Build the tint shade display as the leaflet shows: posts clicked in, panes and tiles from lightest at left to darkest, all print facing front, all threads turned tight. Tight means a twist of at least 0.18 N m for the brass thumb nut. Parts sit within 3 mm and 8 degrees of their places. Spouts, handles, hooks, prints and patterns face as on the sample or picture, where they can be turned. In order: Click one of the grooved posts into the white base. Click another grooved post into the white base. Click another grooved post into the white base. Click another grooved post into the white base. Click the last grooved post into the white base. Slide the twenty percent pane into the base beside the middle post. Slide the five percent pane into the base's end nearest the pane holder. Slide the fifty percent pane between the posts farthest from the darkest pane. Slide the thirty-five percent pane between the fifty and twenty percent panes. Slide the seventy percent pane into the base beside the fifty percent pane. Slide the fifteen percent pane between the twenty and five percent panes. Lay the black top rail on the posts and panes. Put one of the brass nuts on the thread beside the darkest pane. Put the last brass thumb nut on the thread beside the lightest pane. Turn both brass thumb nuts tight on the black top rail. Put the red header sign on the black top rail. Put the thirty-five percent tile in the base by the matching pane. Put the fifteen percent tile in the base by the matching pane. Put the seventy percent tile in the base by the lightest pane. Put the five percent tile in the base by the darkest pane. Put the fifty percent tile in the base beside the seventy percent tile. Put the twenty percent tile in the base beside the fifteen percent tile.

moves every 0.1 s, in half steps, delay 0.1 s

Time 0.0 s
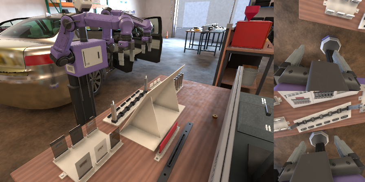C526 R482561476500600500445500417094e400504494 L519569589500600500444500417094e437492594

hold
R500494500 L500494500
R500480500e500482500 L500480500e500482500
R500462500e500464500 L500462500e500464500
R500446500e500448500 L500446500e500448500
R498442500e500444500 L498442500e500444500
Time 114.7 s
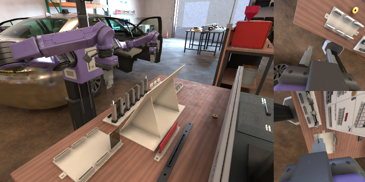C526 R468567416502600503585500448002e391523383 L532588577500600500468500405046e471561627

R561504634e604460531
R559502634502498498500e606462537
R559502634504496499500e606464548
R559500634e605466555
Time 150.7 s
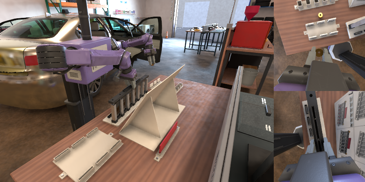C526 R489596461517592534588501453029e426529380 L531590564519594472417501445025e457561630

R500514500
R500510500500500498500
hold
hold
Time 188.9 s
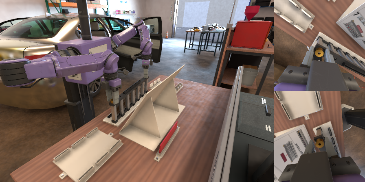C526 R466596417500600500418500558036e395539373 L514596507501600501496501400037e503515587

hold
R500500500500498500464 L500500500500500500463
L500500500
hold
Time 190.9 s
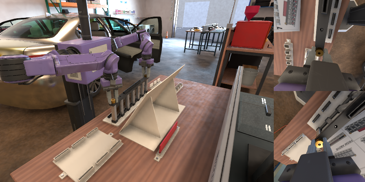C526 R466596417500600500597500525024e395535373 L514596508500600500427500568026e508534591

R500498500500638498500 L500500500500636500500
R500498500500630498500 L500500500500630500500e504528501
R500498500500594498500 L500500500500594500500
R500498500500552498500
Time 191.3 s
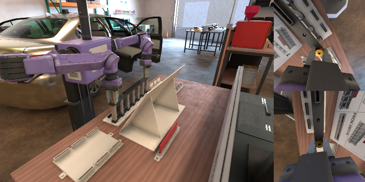C526 R466596417500600500589500454024e395534374 L514596508500600500491500600026e509539592

hold
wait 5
R498496500
hold
hold
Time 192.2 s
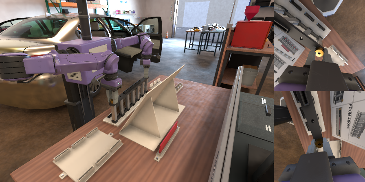C526 R466596417500600500585500447024e395534374 L514596508500600500499500600026e509539592

hold
R498496500500524500500 L500498500500524498500
R500496500500546500500 L500498500500548498500
R500496500500566500500 L500498500502566498500e504518499
R500496500500568500500 L500498500502568498500
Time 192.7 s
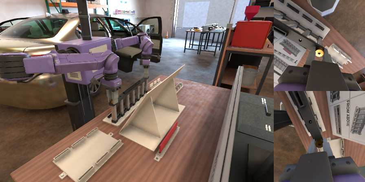C526 R466596417500600500576500435024e395534374 L514596508500600500514500599026e509539592

R498496500500550500500 L500498500500550498500
R498496500500528500500
hold
hold
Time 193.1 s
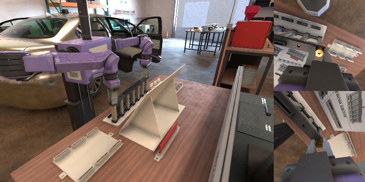C526 R466596417500600500556500417024e395532374 L514596507500600500540500592026e509542592

hold
R498496500500544500500e498504500 L500498500500544500500
R498496500500588500500 L500498500502588500500
R498496500500626498500 L500498500502626498500
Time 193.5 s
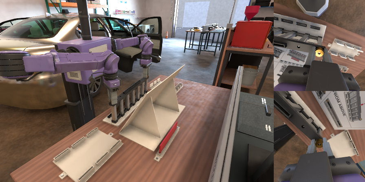C526 R466596417500600500547500411024e395532374 L514596507500600500549500587026e509542592

R500496500500630498500 L500498500502630498500e505532497
R500496500500596498500e496492501 L500498500500596498500
L500498500500554498500
R500496500500520498500
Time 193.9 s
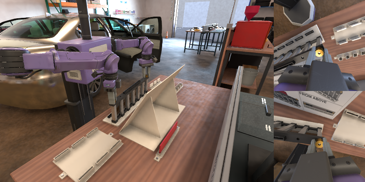C526 R466596417500600500484500401024e395530375 L514596507500600500592500539026e509547591

hold
hold
hold
R500496500500544498500 L500498500500544498500
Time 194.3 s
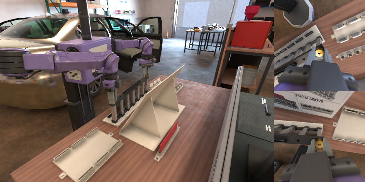C526 R466596417500600500479500402024e395530375 L514596507500600500594500535026e510548591

R500496500500588498500 L500498500500588498500
R500496500500626498500 L500498500500626498500
R500496500500632498500 L500498500500630498500
R500496500500596498500e497486505 L500498500500596498500e501522496
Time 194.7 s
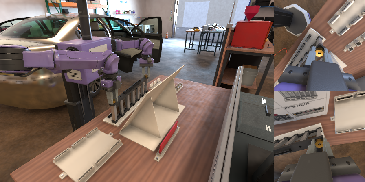C526 R466596417500600500437500422024e395528375 L514596507500600500599500488026e510550591

R500496500500554498500
L500498500500518498500
hold
hold
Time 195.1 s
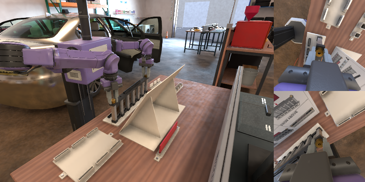C526 R466596417500600500415500447024e395526376 L514596507500600500590500457026e510553591

hold
hold
R500496500500538498500 L500498500500500498511
R500496500500578498500 L500498500500492498500
R500496500500610498500e496478507 L500498500500458498500
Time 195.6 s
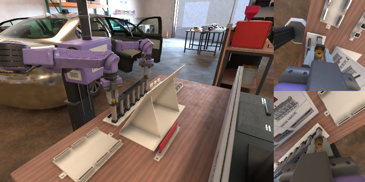C526 R466596417500600500408500462024e395525376 L514596507500600500591500458037e510553590

R500496500500612498500 L500500502500416500500
R500496500500584498500 L500500502500384500500e499474504
L500500502500370500500
L500500500498366500500
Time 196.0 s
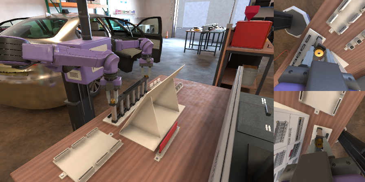C526 R466596417500600500400500510024e395522378 L514596508500600500599500511037e510549591

R500496500500510500500 L500500500498366500500e498470502
L500500500498366500500
L498500502500368500500
L500498502500366500500e498472502
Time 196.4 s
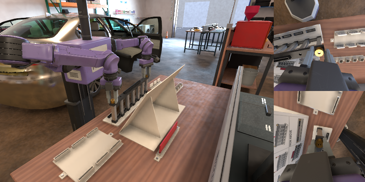C526 R466596417500600500401500512024e395521378 L514596507500600500571500570037e509545591

L498498500500366500500
L500500500500366500500
L500500500498366500500e496472501
L500500502498366500500
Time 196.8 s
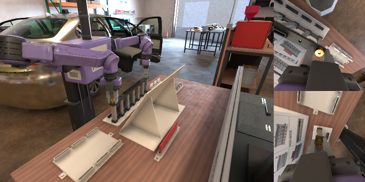C526 R466596417500600500401500512024e395521378 L514596507500600500503500600037e509540591

L500498502498366500500
L500498500500366500500e495466497
L500498500500366500500
L500500500500366500500e495472495
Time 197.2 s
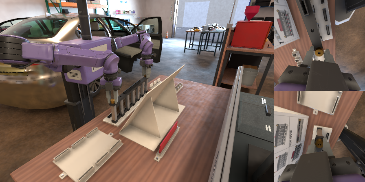C526 R466596417500600500401500512024e395521378 L514596507500600500426500567037e508533591

L500500502500366500500
L498500502500366500500
L500500500498366500500e493470496
L500498500498366500500
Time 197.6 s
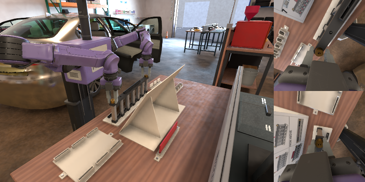C526 R466596417500600500401500512024e395521378 L514596508500600500400501497037e506528590

L500500500498366500500
L500498500500366500500e490464492
L500500500500366500500
L500500500500366500500e490466492
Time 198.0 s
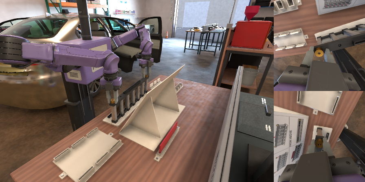C526 R466596417500600500401500512024e395521378 L514596507501600500430501429037e505522589

L500500502500366500500
L498498502498366500500e486462489
L500498502498370500500
L498500500498394500500
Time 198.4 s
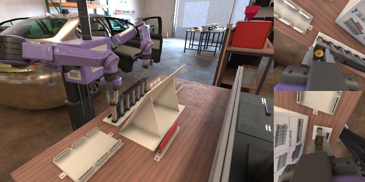C526 R466596417500600500401500513024e395521378 L514596508501600500489500401037e503517587

L500500500500422500500
L500500500500456500500e495488495
hold
hold
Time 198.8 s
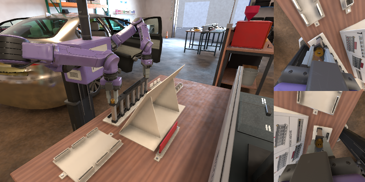C526 R466596417500600500401500513024e395521378 L514596507501600500533500406037e501512585

L500500502500500500463
hold
hold
hold
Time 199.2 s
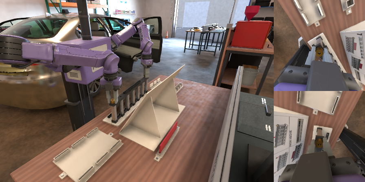C526 R466596417500600500401500513024e395521378 L514596508501600500534500406026e501512586

L500500500500506500500
L500500500500538500500
L500500500500576500500e510526510
L500500500500606500500
L500500500500614500500e515540514
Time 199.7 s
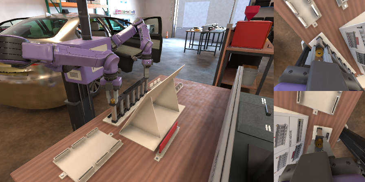C526 R466596417500600500401500513024e395521378 L514596508501600500502500400026e502515587

L500500500500584500500
L498500500500546500500
hold
hold
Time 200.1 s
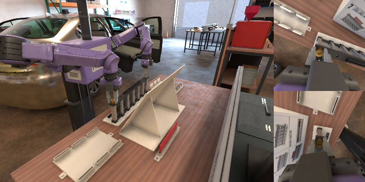C526 R466596417500600500401500513024e395521378 L514596507501600500467500406024e504519588

hold
R500496500500502500522 L500500502500504500522
hold
L500500500
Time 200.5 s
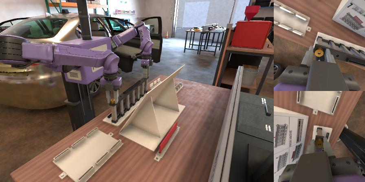C526 R467595417500600500401500513046e395521378 L514596508501600500466500406046e504519588

hold
R498500500500494500500 L500498500
R498500500500456500500 L500488500
R498500500500414500500e498528489 L502476500
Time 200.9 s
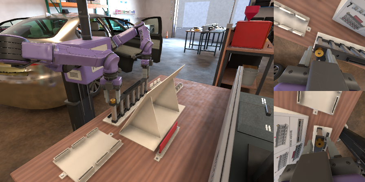C526 R466595417500600500400500508046e395522378 L514595508501600500465500406046e504519588

R500500502500380500500 L513454497500504498500
R500500502500366500500 L525440499499508496503e488486508
R500500500500362500500 L531446527495514493500e479504540
R500500500500360500500 L533466564494520489500e468530581
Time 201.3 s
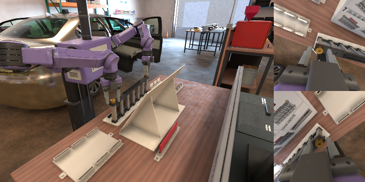C526 R466595417500600500414500449046e395525376 L516588507502600500463500407049e502516588

R500500500498360500500 L527484602491524486500e450556618
R501498504498360500500 L522494625492526482504e433584637
R500498502498360500500 L516498634490528481500
R500500502500360500500 L511502637491528484500
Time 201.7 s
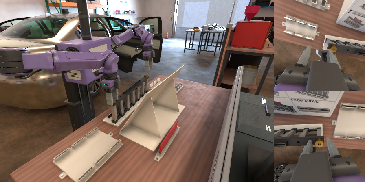C526 R466595417500600500476500403046e394530375 L521585523510599493451499413053e495524605

R498500498500360500500 L510504635491526484500
R500500498500360500500 L508506635491526486503
R500500500498360500500e503516497 L502508633491526486500
R500498500498368500500 L497510635491528486500
